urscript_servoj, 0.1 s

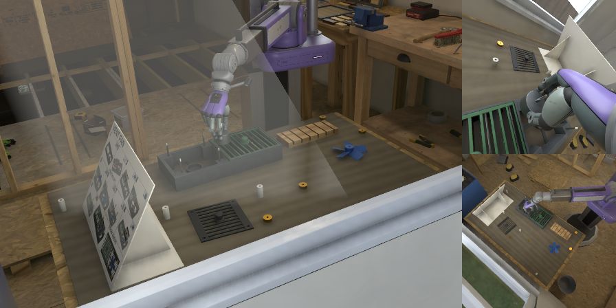R joints 39 89 140 2 -52 -2, 629 -447 157, 1 1 -100, 79 -61 0, 39, tips 15 19 122, 24 74 123, 5 72 123, -8 29 64, -17 31 57. Torso joints 691. Base. Camera 2057 -758 870, -85 20 -48, 27 96 -7
servoj([0.6872, 1.5501, 0.140, 0.0385, -0.9052, -0.0389])
rq_move(147)
set_thumb([0.015, 0.019, 0.122])
set_index([0.024, 0.074, 0.123])
set_middle([0.005, 0.072, 0.123])
set_ring([-0.008, 0.029, 0.064])
set_little([-0.017, 0.031, 0.057])
set_torso([0.691])
set_base([0.000, 0.000, 0.0000])

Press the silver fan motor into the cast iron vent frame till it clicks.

servoj([0.7829, 1.5485, 0.160, 0.1309, -0.9088, -0.1931])
rq_move(188)
set_thumb([0.018, 0.049, 0.112])
set_index([0.023, 0.058, 0.120])
set_middle([0.006, 0.056, 0.117])
set_ring([-0.008, 0.029, 0.063])
set_little([-0.016, 0.031, 0.058])
